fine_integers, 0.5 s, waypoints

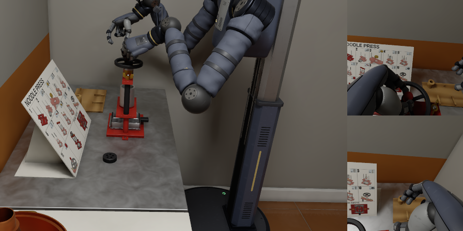R 509 -142 327, 16 42 -90, 91 -40 -3, 45, tips 15 16 125, 24 77 125, 6 77 125, -10 40 66, -22 39 59. L 460 -5 310, 21 -59 -78, -94 -34 0, 8, tips 15 -29 124, 15 -61 125, 7 -45 63, -10 -43 56, -22 -42 51. Base. Camera 456 1421 738, -12 -90 -42, -99 9 9
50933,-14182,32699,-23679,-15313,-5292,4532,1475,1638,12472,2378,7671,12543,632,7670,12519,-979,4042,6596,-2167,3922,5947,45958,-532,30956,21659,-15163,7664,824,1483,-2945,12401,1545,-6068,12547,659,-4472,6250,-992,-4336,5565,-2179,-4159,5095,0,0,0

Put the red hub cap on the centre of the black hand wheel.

50936,-14194,32694,-23679,-15314,-5292,4590,1427,1640,12392,2380,7661,12541,561,7686,12516,-982,4011,6527,-2151,3923,5958,45944,-545,30972,21654,-15165,7665,1267,1484,-2570,12410,1528,-6359,12586,653,-4420,6279,-991,-4289,5581,-2141,-4158,5096,10,0,-4
